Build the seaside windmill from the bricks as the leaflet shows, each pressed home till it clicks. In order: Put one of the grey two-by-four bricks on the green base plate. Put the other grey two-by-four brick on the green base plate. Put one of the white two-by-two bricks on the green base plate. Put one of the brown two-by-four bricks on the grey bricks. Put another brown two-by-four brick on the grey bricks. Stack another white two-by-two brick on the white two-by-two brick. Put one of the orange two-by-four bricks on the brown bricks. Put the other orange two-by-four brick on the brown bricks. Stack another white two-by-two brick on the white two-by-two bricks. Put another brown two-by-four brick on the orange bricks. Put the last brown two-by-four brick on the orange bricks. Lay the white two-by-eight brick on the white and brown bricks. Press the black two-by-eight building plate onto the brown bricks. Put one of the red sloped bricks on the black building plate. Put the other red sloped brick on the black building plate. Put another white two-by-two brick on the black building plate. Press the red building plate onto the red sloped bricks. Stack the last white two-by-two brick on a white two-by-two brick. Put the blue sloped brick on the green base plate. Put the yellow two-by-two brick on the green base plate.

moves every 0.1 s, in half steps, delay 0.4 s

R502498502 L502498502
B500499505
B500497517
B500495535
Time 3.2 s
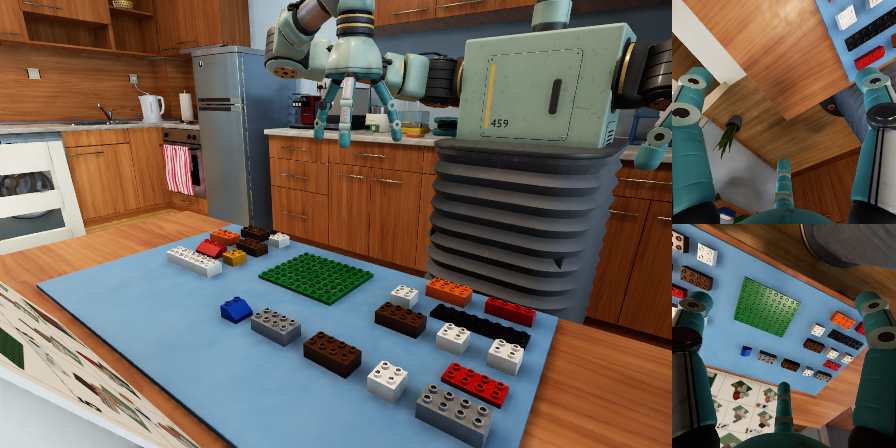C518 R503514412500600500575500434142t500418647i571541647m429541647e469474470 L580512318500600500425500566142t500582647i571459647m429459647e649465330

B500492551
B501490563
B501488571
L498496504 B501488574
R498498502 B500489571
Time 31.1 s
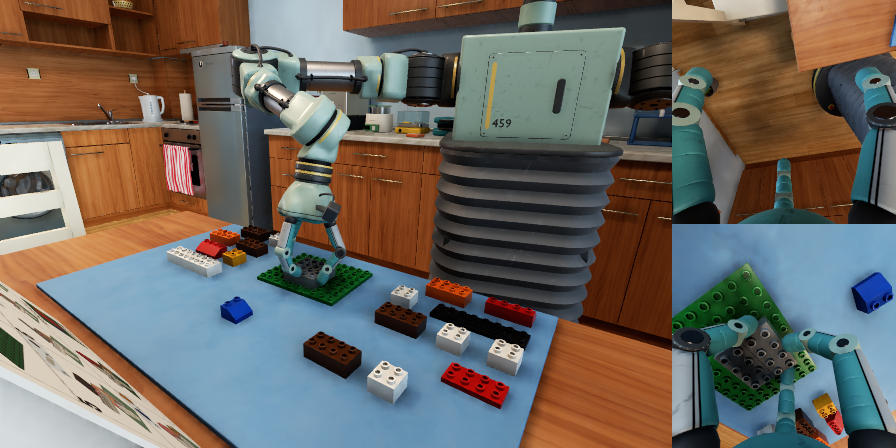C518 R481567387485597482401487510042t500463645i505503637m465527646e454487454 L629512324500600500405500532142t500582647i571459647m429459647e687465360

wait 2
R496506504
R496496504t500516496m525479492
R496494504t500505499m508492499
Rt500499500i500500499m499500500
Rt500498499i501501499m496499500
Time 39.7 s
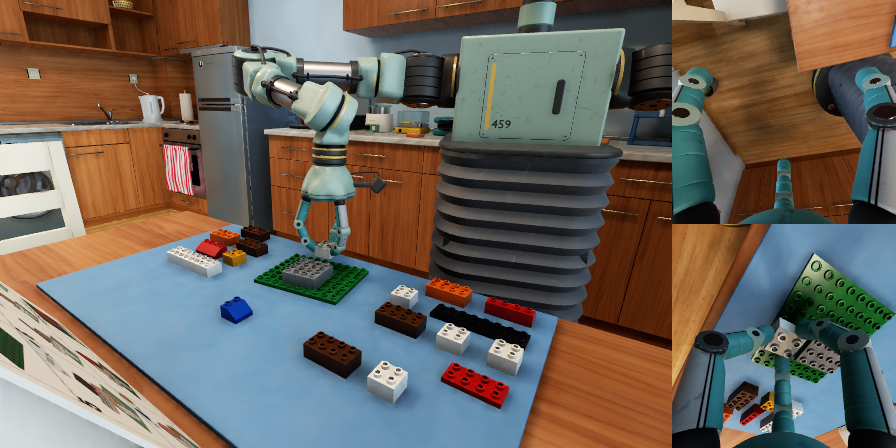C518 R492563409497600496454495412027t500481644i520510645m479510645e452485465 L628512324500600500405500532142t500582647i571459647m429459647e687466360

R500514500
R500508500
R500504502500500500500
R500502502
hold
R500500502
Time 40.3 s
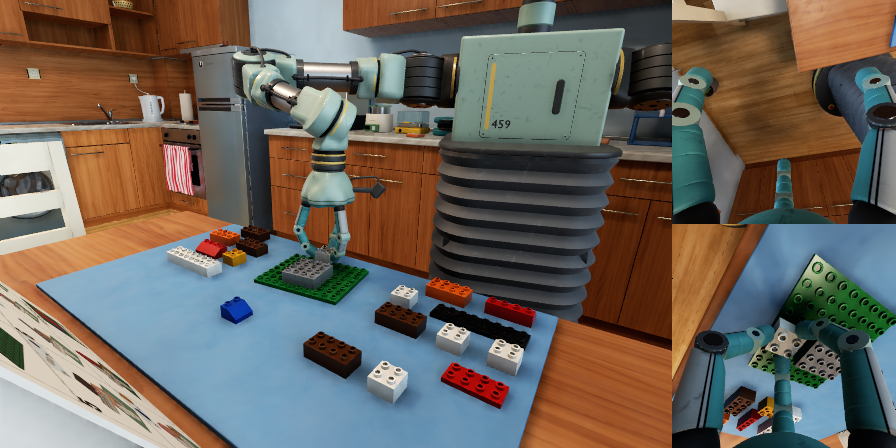C518 R492566409498600497455496411027t500481644i520510645m479510645e452486464 L628512324500600500405500532142t500582647i571459647m429459647e687466360

R502500500t500517491i469488481m531488481
R502500500
hold
hold
hold
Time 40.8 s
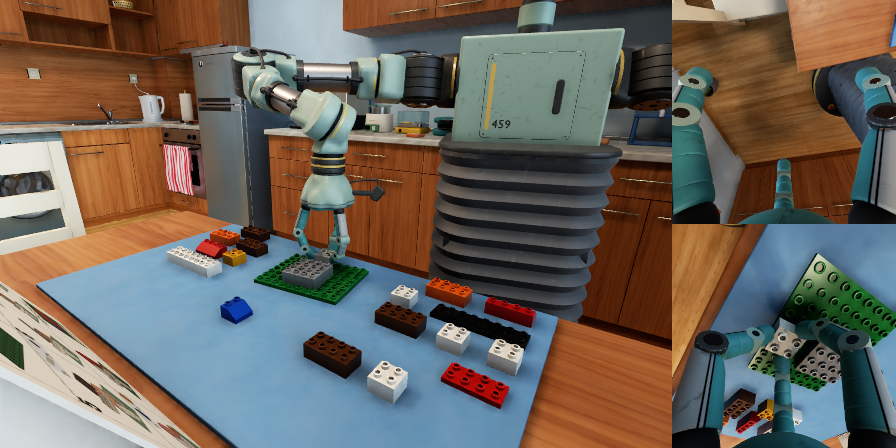C518 R492567409498600497455496411027t500481644i520510645m479510645e452487464 L628512324500600500405500532142t500582647i571459647m429459647e687466360

R500502502
R500506502
R500510502
R500514502
R500516502
R500518502
R500516502
Rt500516492m532488480
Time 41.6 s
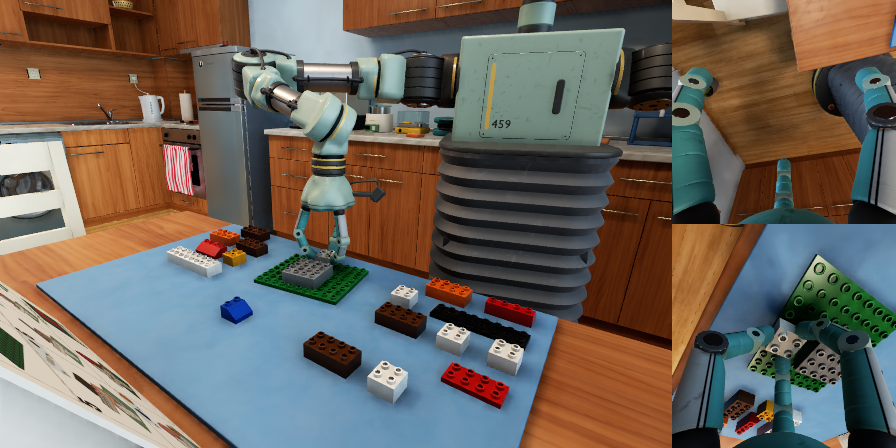C518 R492568409498600496455496411027t500481643i520510645m479510645e452487464 L629512324500600500405500532142t500582647i571459647m429459647e687466360

Rt500517491i471485481m530485481
hold
R500514502
hold
hold
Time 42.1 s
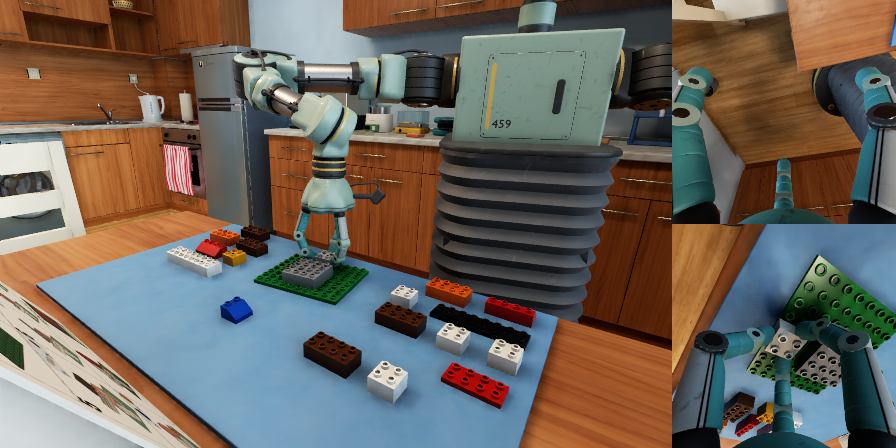C518 R492569409498600496455495411027t500481643i520510645m479509645e452487464 L629512324500600500405500532142t500582647i571459647m429459647e687466360

R500504504
R500496504t500514494i478489488m523489488
R500494504t500505498i492496497m509496497
Rt500499500i500501500m499500500
Rt500498500i501501500m498501500
Rt500497500i502501500m498501500
R502498502t500497500i502501500m498501500
hold
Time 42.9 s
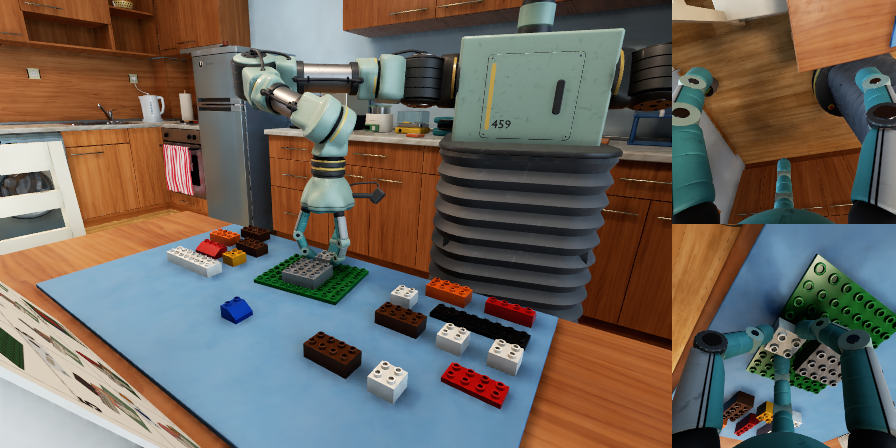C518 R492568409498600497455496411029t500480644i521510645m479509645e452487464 L628512323500600500405500532142t500582647i571459647m429459647e687466360

hold
Rt500497501i502502500m498503500
Rt500495502i502503501m498504501
Rt500494502i502503501m498504501
Ri502503501
Rt500497501
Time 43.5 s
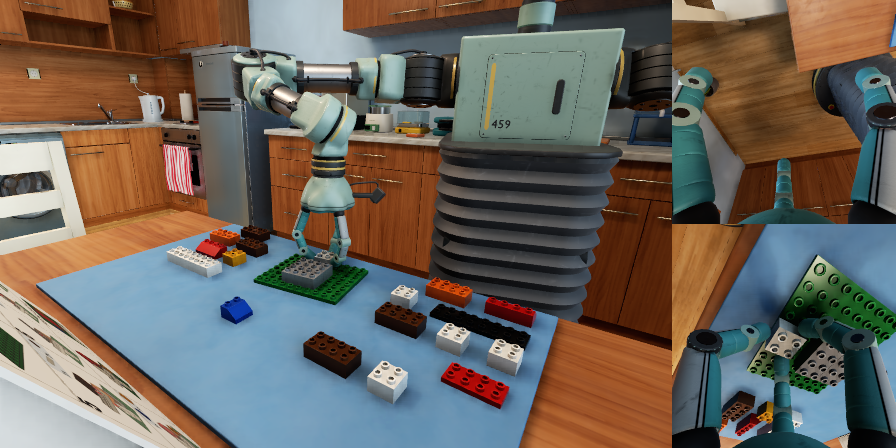C518 R492568409498600497455496411036t500476644i524511645m475511646e452487464 L628512324500600500405500532142t500582647i571459647m429459647e687465360

Rm499501500
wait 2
R502476502
R498456504
R478438514500504500500
R452438530502508498500t500495500i504502500m496502500
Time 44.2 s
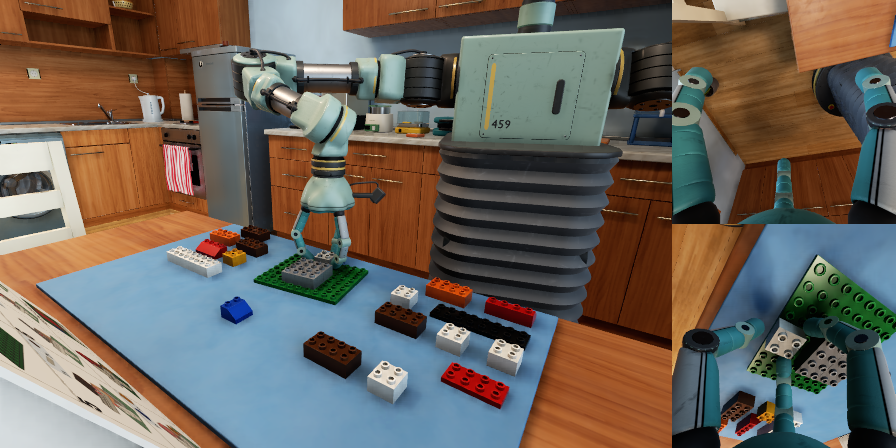C518 R492568409498600497455496411046t500469646i527515646m473515646e452487464 L628512324500600500405500532142t500582647i571459647m429459647e687466360

R424452547502512498500t500487500i511507500m489506500
R401470561502512498500t500482500i516509500m484509500
R389486569502512498500
R383494573502512498500i508505500m492505500
R389500569502512500500
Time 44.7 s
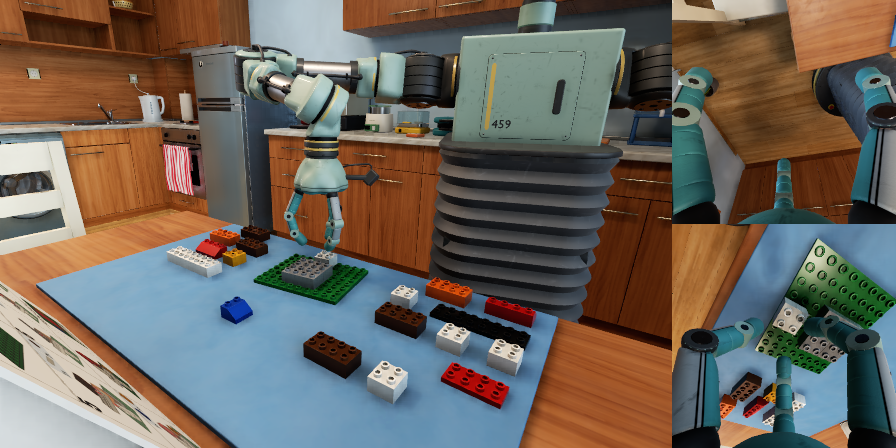C518 R485558412499600497451497413054t500464647i530517647m470517647e452485474 L629512324500600500405500532142t500582647i571459647m429459647e687466360

R397504563502514500500
R419512551504514500500
R442518537504512500500
R470516522
hold
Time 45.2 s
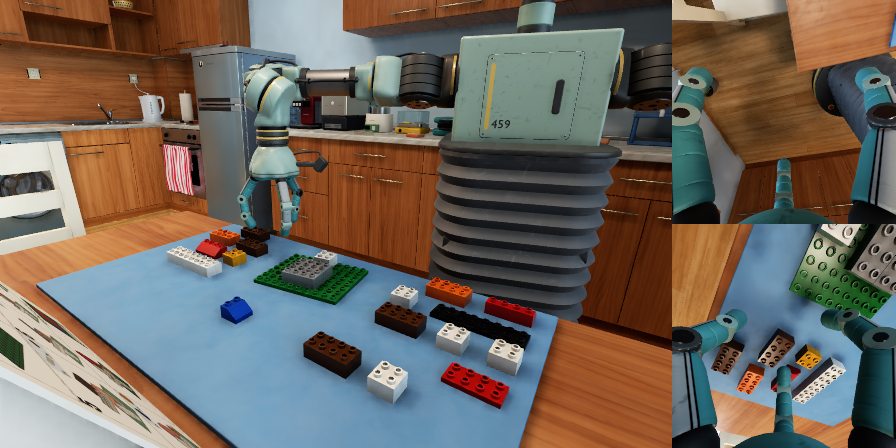C518 R462557426500600498444499417083t500450647i543525647m457525647e454490497 L628511324500600500405500532142t500582647i571459647m429459647e687466360

R500502502500502502500
R502498500
hold
hold
hold
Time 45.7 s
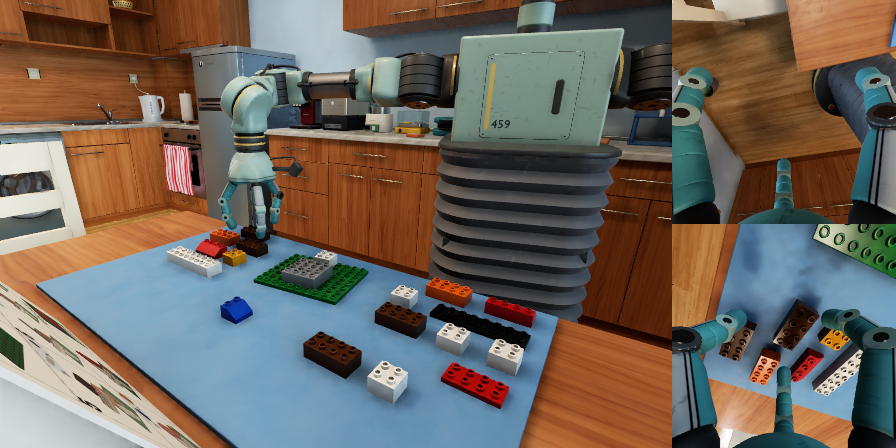C518 R454560431500600500439500420083t500450647i543525647m457525647e456491501 L628512324500600500405500532142t500582647i571459647m429459647e687466360

hold
R502496500
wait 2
R502514500
R502530500
R504540502
R502536502
R502528502
R502520500
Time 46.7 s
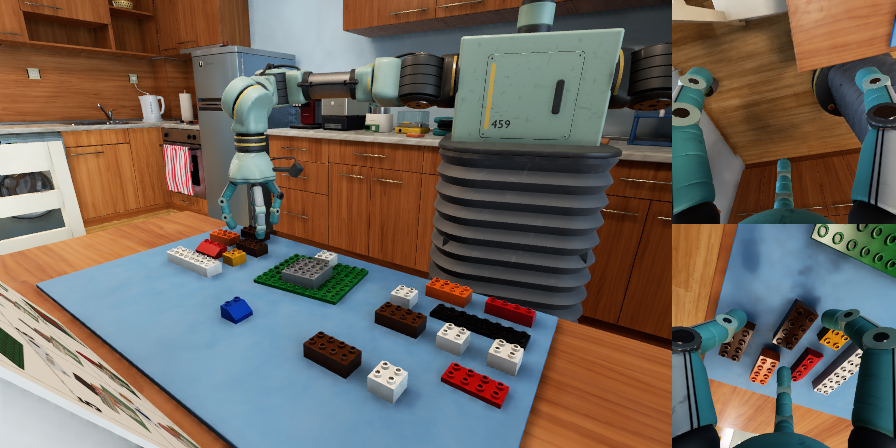C518 R454561430500600500439500421084t500450647i543525647m457525647e455491500 L628512324500600500405500532142t500582647i571459647m429459647e687466360

R502512500
hold
hold
hold
Rt500504500i496498500m504498500
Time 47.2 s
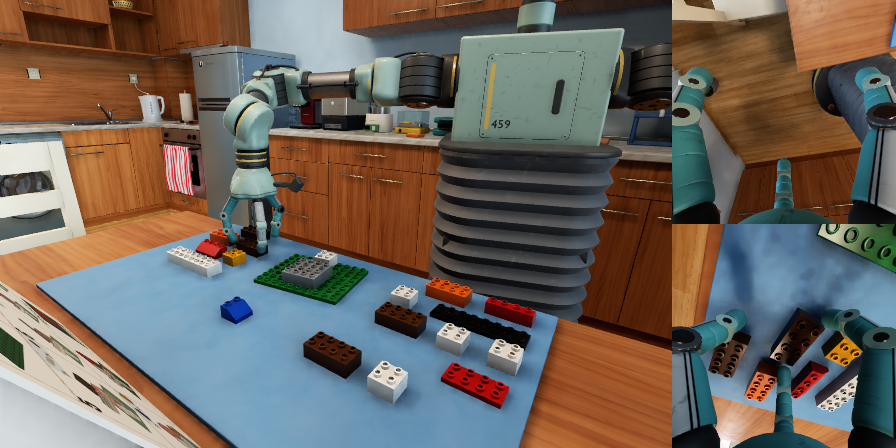C518 R454568430500600500439500421084t500450647i543525647m457525647e455491499 L628512324500600500405500532142t500582647i571459647m429459647e687466360

Rt500512500i490494500m510494500
Rt500512500i490494500m510494500
Rt500512500i490494500m510494500
Rt500512500i501501500m499502500
Rt500506500i498500499m502501499
Rt500504498i489495497m511496497
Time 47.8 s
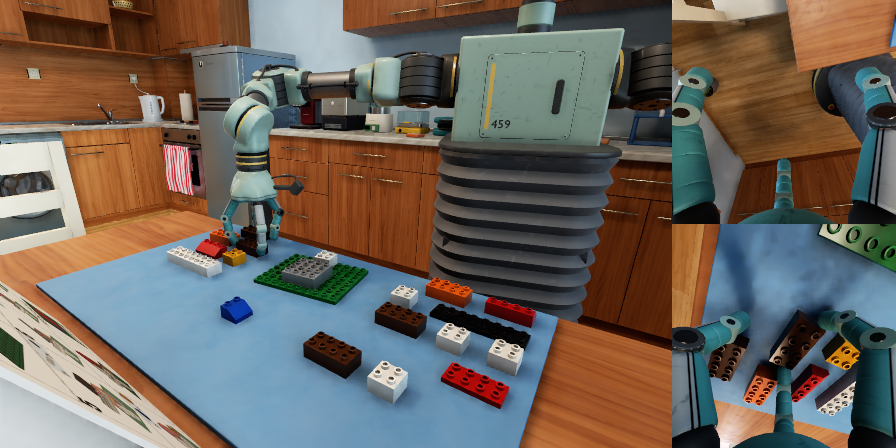C518 R454569430500600500439500421069t500459647i538521647m462521647e455491498 L628512324500600500405500532142t500582647i571459647m429459647e687466360

Rt500510495i476488493m524487493
Rt500520491i465482486m535481486
Rt500519491i464483484m536483484
Rt500511495m536487485
hold
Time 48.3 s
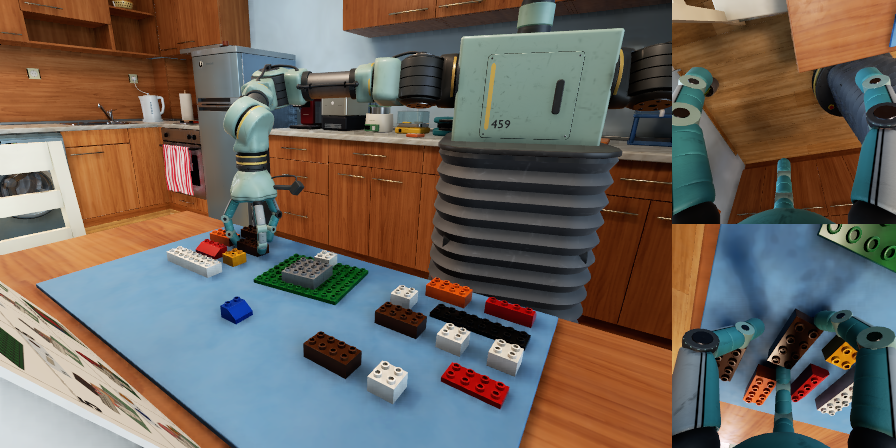C518 R454569430500600500439500421061t500469646i538519646m462520646e455491499 L628512324500600500405500532142t500582647i571459647m429459647e687466360

Rt500506497
Ri464490485
Rm536490485
Rm536490486
hold
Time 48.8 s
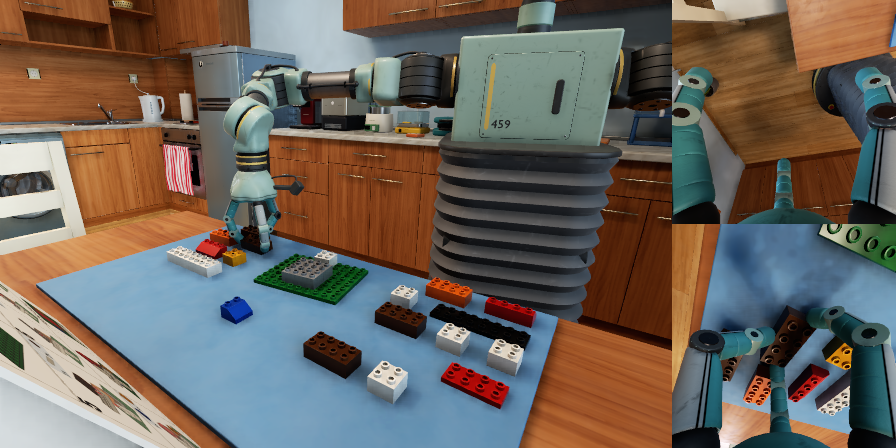C518 R454569430500600500439500421047t500482641i536511645m463511645e455491498 L628512324500600500405500532142t500582647i571459647m429459647e687466360

Ri464491486
Rm536491486
R502492502
R502482502
R502470502
R502458502
R504454498500508500500
R510452490500524502500
R520458478502538504500
R534468464502544504500
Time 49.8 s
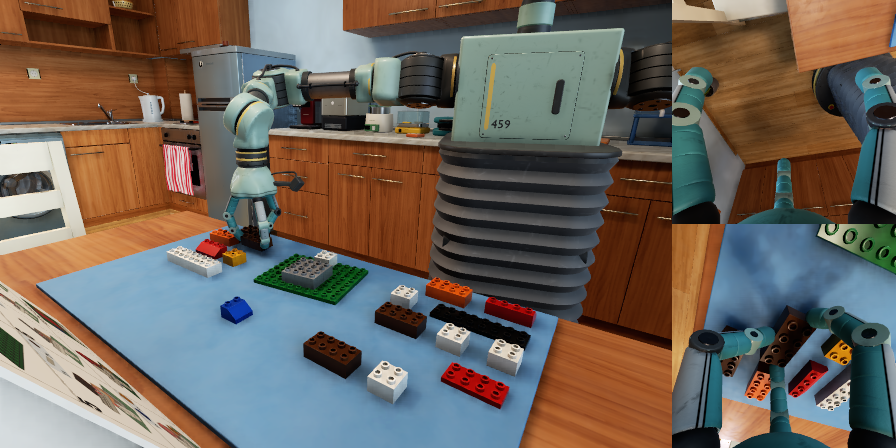C518 R454566430500600500439500421047t500481641i536511645m463511645e455491499 L628512324500600500405500532142t500582647i571459647m429459647e687466360

R544478452502546504500
R551488446502548504500e483474428 Le496500498
R553492445500548506500
R551494444500548506500i463492485
R551496444500548506500
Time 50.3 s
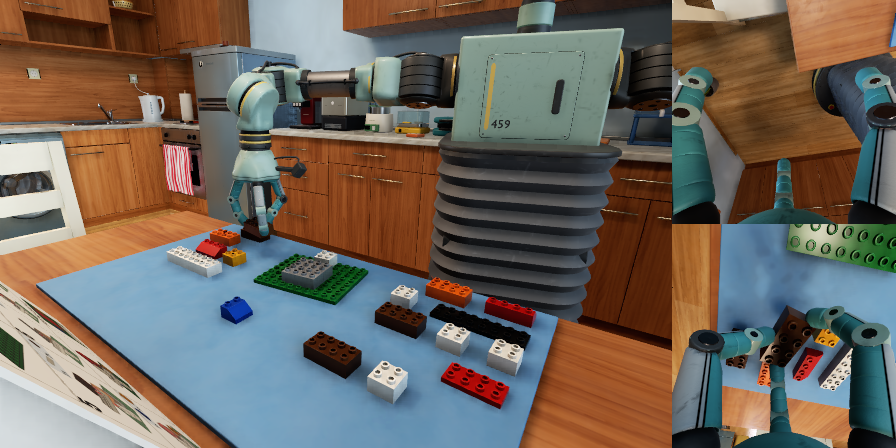C518 R458558426498600501424499435047t500481641i536511645m463511645e455490497 L628512324500600500405500532142t500582647i571459647m429459647e687466360

R553498443500548504500
R553500443498548504500t500506497
R553500443498548506500m537492485
R553500445498548506500
R553500445498548506500
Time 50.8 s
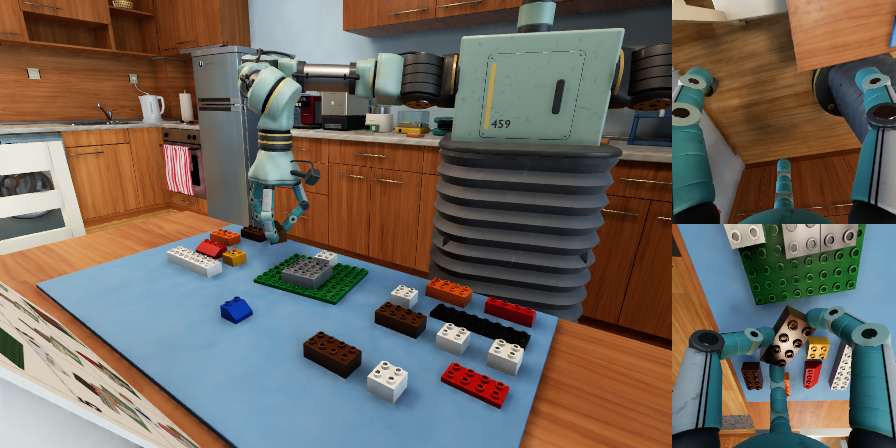C518 R468558415495600503407496464047t500482641i536511645m463511645e452485482 L628512324500600500405500532142t500582647i571459647m429459647e687465360

R551500444498548506500
R547500448498548506500
R542500454496548506500
R536500460496548506500
R530498466496548506500
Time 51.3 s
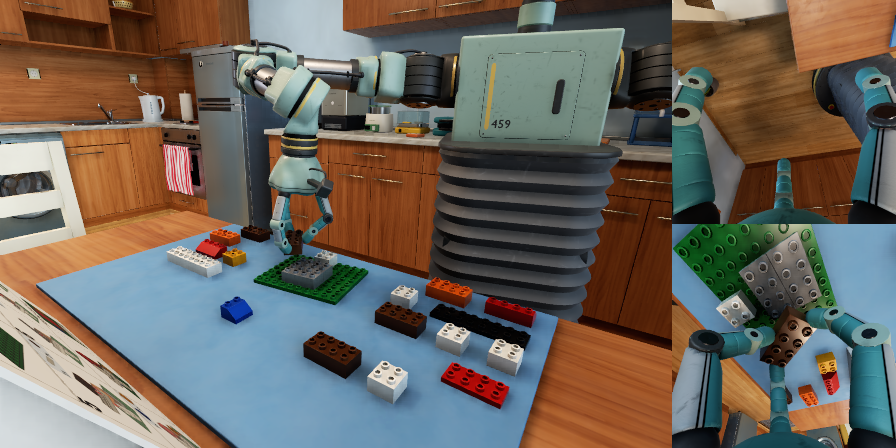C518 R480558402492600504400492501047t500482641i536511645m463511645e453483460 L628512324500600500405500532142t500582647i571459647m429459647e687465360

R524498474496548506500
R518498482498540506500e512498460
R510498492498524504500
R504498498
Ri463492485
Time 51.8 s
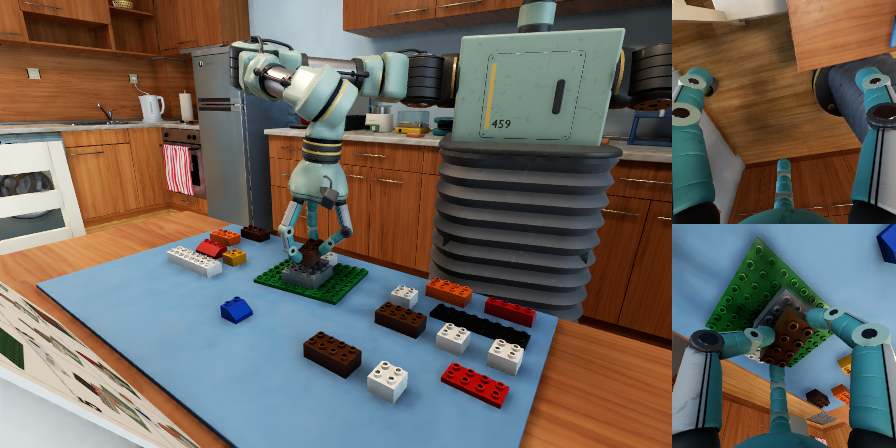C518 R487559394489599506406488532047t500482641i536511645m463511645e455484449 L629512324500600500405500532142t500582647i571459647m429459647e687465360

hold
R500498502500500500500t500506498
hold
R500506502m537493485
R500512504498500498500
R500516504
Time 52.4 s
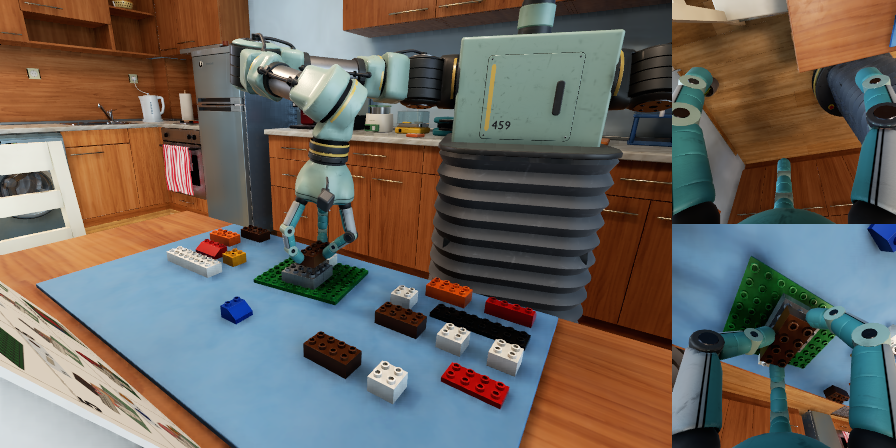C518 R489559392488599506412487545047t500482641i536511645m463511645e456483445 L629512324500600500405500532142t500582647i571459647m429459647e687466360

R500514502
R502510502
R502506500i462493485
hold
R500500502
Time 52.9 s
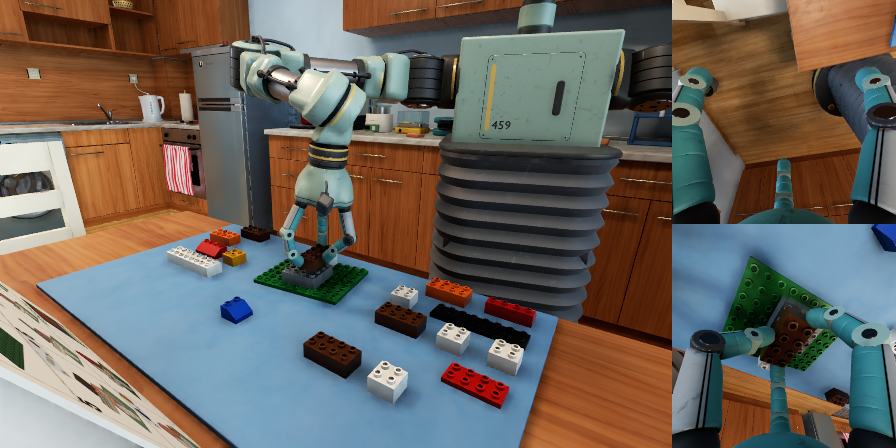C518 R488561392489599506412488545047t500482641i536511645m464511645e456485445 L629512324500600500405500532142t500582647i571459647m429459647e687466360

R500500502
R500502502
hold
hold
hold
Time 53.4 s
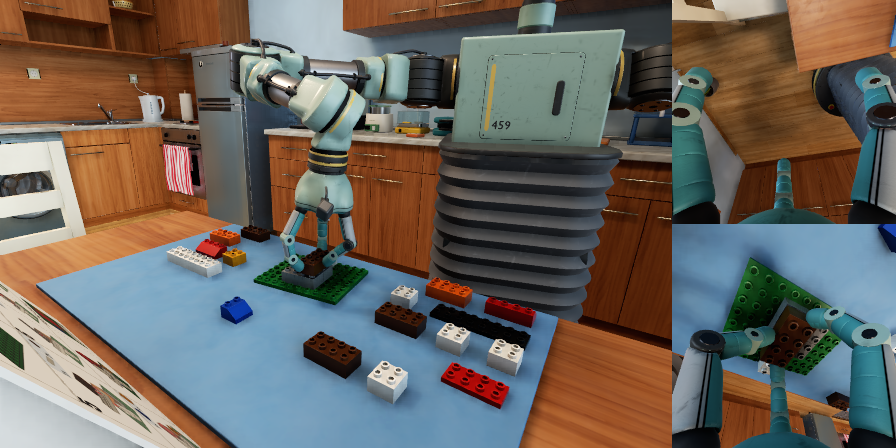C518 R488562392489599505412488545047t500482641i536512645m463511645e456486445 L629512324500600500405500532142t500582647i571459647m429459647e687466360

R500502502
R500504502
R500510502
R500516502
R500522502
R500526502t500504498
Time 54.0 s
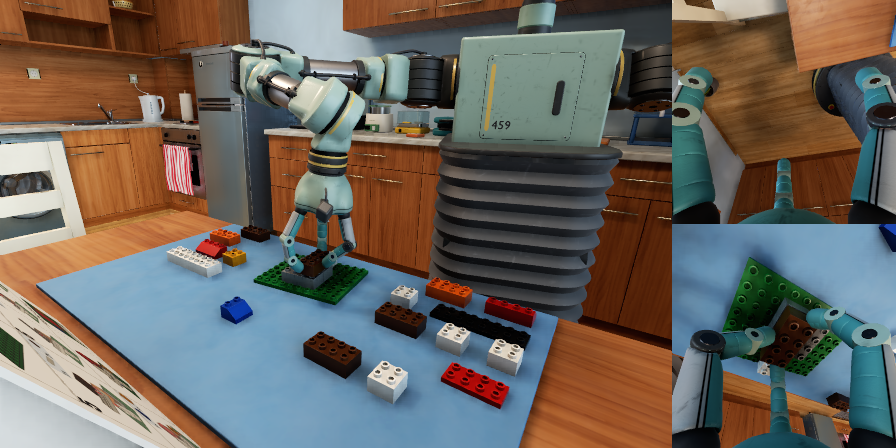C518 R488563392489599505412488545047t500482641i536512645m463511645e456486445 L629512324500600500405500532142t500582647i571459647m429459647e687466360

R500530502m538493486
R500530502t500505498i466488486m535489487
R500530504
hold
hold
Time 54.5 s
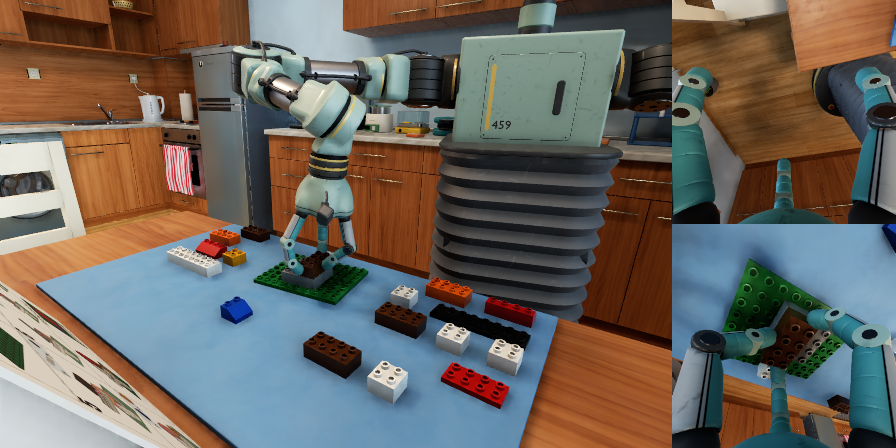C518 R489564392488599505412487545047t500483640i536513645m463513645e456487444 L629512324500600500405500532142t500582647i571459647m429459647e687466360

Rm536489487
hold
hold
R498508506
R498494506t500503499i475490492m528491492
R498492504t500501500i491497499m510497499
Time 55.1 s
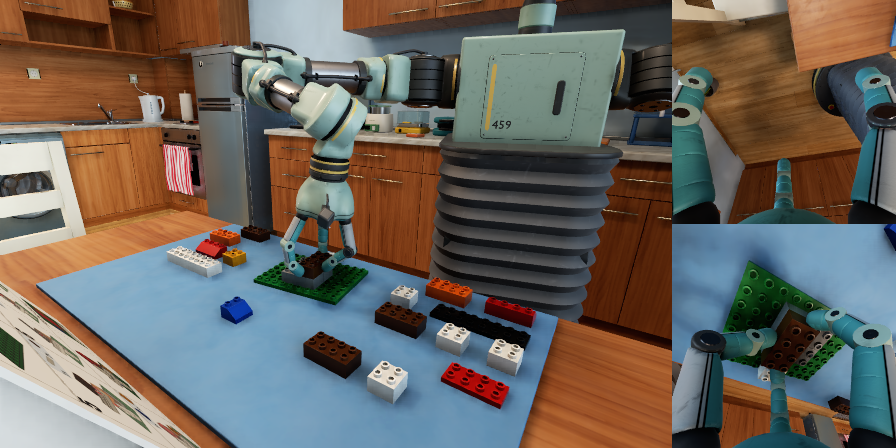C518 R489565392488599505412487546046t500484639i535512644m462512644e456487444 L629512324500600500405500532142t500582647i571459647m429459647e687466360

R500494504t500500499i500501500m500501500
Rt500499499i501502500m499502500
Rt500498500i502502500m498502500
Rt500497500i502502500m497502500
Rt500478505i509510501m491510501
Rt500474505i511513501m492513501
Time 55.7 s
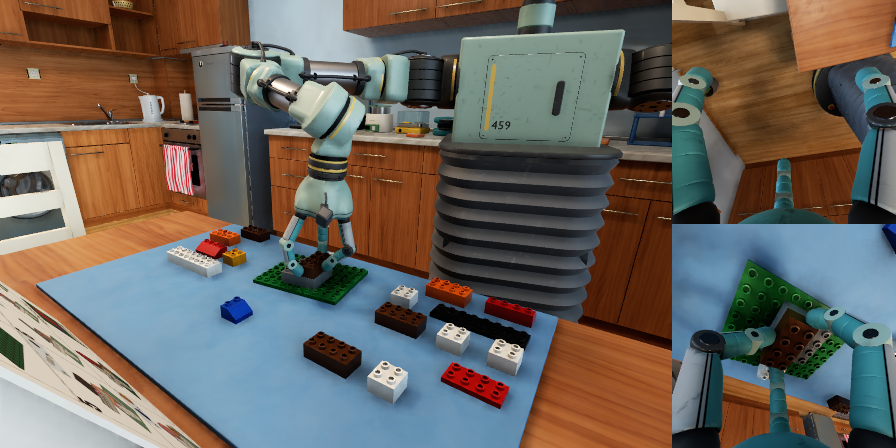C518 R488564392489599506412487545049t500482640i537512645m461512645e456487444 L628512323500600500405500532142t500582647i571459647m429459647e687466360

Rt500476505i507511501m496511501
Rt500486502i501505500m502505500
Ri497501500
Rm503500500
Rt500498500
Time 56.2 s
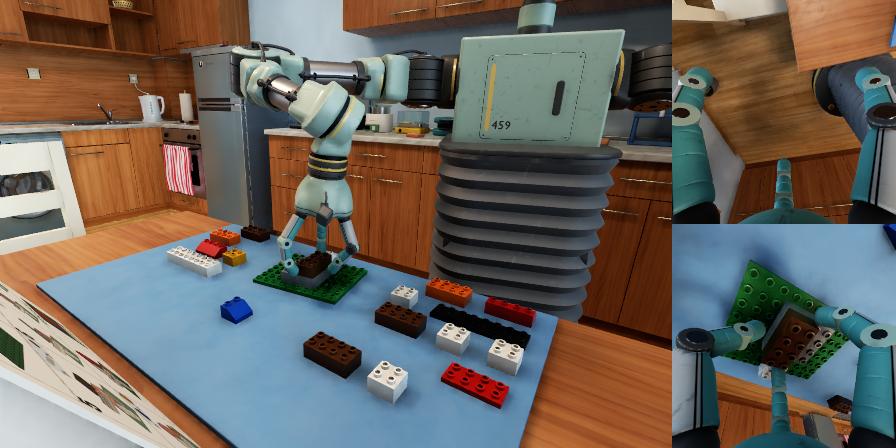C518 R488564392489599505412488545079t500460645i546523646m453522646e456487445 L629512324500600500405500532142t500582647i571459647m429459647e687466360

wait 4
R500498502
hold
hold
R500478504
R502456498500504500500
R508440472500516496500
R515442440502530492500
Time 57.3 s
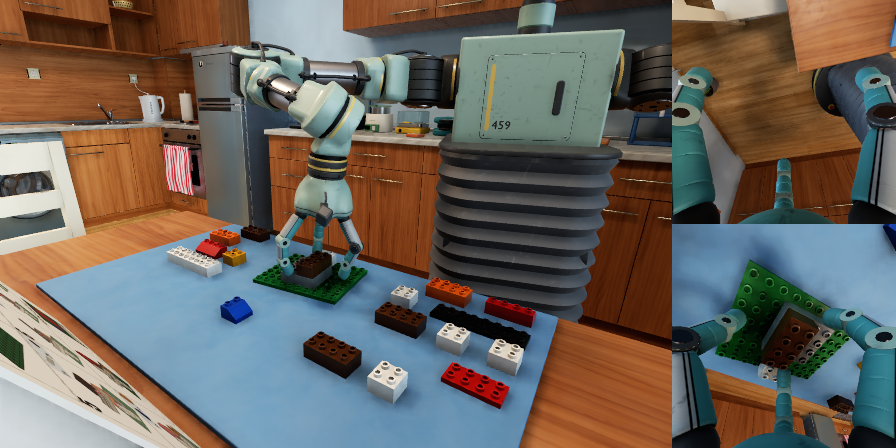C518 R488564392489599505412488545085t500450646i544525646m456525646e456487445 L629512324500600500405500532142t500582647i571459647m429459647e687466360

R523458404502542490500
R527478380504548490500
R529494366504548490500
R531502362504548490500
R531508366504548490500
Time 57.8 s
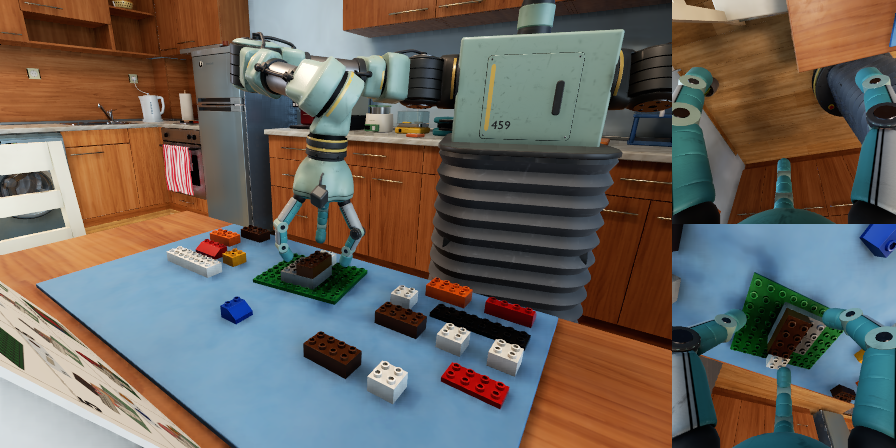C518 R490555384493600507418490557085t500450646i544525646m456525646e458483439 L629511324500600500405500532142t500582647i571459647m429459647e687466360

R529512376504548490500
R521520402506548492500
R515524430506546492500
R506520464504532496500
hold
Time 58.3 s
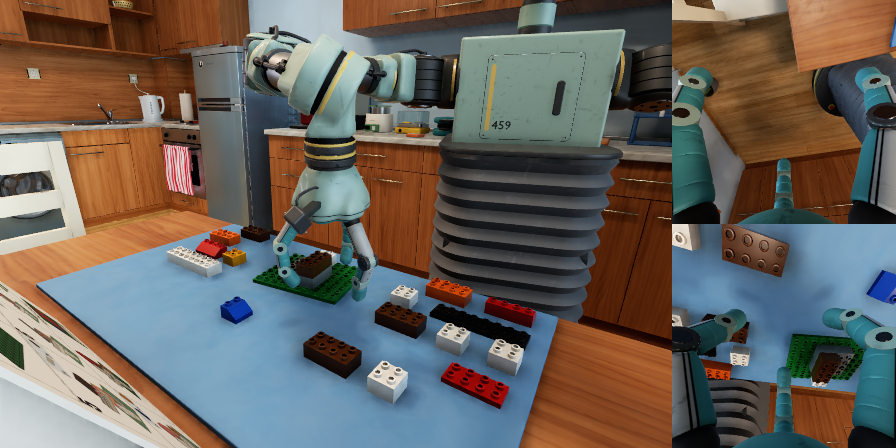C518 R497556356504599512442492581085t500450646i544525646m456525646e472486416 L629512323500600500405500532142t500582647i571459647m429459647e687466360

R500500498500506500500
hold
R500498502
hold
R500508504
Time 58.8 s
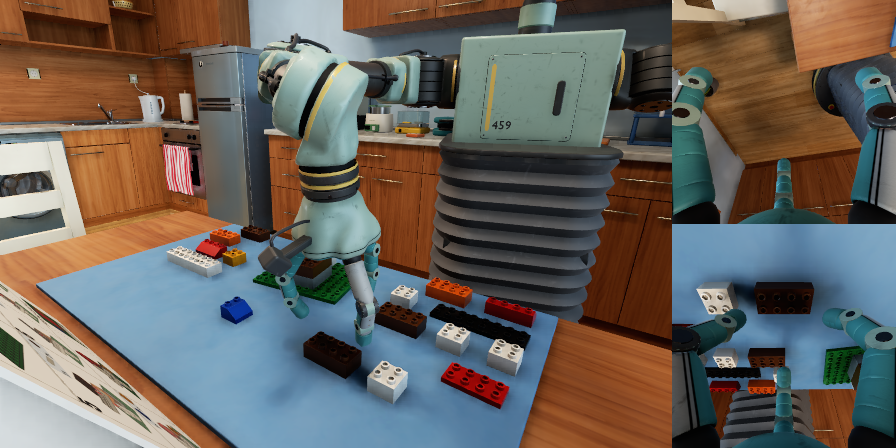C518 R499559347510598514460491591085t500450646i544525646m456525646e479490408 L629512324500600500405500532142t500582647i571459647m429459647e688466361

R500526504
R500538504
R500540502
R500532502
R500524502
